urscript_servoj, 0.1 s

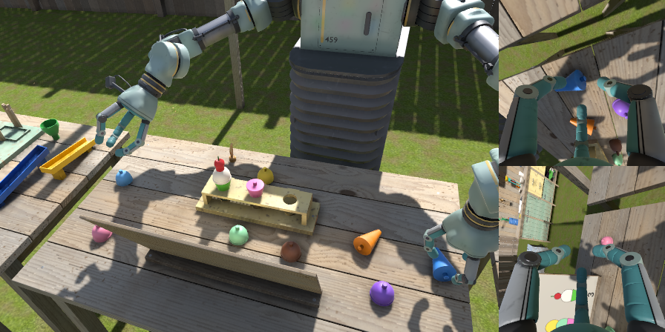R joints 60 53 -47 104 59 -105 -86, 647 -433 240, 72 -39 -57, -51 27 -82, 40, tips 0 -28 147, 24 14 147, -24 14 146. L joints 80 36 -82 58 -131 110 -1, 608 327 76, -6 -2 -100, 97 22 -7, 55, tips 0 35 147, 31 -18 147, -31 -18 147. Torso joints 319. Base. Camera 1128 149 732, -68 -33 -66, -37 93 -8
servoj([1.0517, 0.9217, -0.8215, 1.8156, 1.0298, -1.8360, -1.4930]) # right
rq_move(184) # right
set_thumb([0.000, -0.028, 0.147]) # right
set_index([0.024, 0.014, 0.147]) # right
set_middle([-0.024, 0.014, 0.146]) # right
servoj([1.3911, 0.6250, -1.4275, 1.0115, -2.2943, 1.9152, -0.0150]) # left
rq_move(156) # left
set_thumb([0.000, 0.035, 0.147]) # left
set_index([0.031, -0.018, 0.147]) # left
set_middle([-0.031, -0.018, 0.147]) # left
set_torso([0.319])
set_base([0.000, 0.000, 0.0000])

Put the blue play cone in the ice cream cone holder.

set_thumb([0.000, -0.029, 0.147]) # right
servoj([1.3250, 0.6140, -1.4092, 0.9921, -2.2943, 1.8440, 0.0087]) # left
rq_move(155) # left
set_thumb([0.000, 0.036, 0.146]) # left
set_index([0.031, -0.018, 0.146]) # left
set_middle([-0.031, -0.018, 0.146]) # left
set_base([0.000, 0.000, -0.0001])
